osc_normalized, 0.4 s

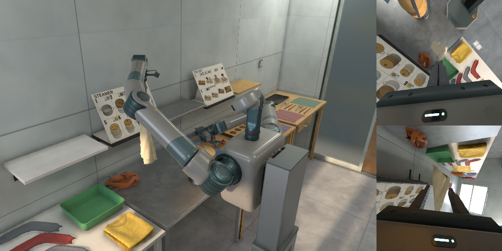R 558 -119 332, 49 84 -25, -87 50 0, 60. L 657 83 567, 0 0 -100, -79 62 0, 2. Base. Camera -455 1052 1126, 58 -71 -40, -77 -64 1

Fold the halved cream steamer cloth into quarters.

[0.000, 0.000, 0.000, 0.000, 0.000, 0.000, 0.06, -0.005, 0.003, 0.011, 0.000, 0.003, -0.430, 1.00, 0.000, 0.000, 0.000]
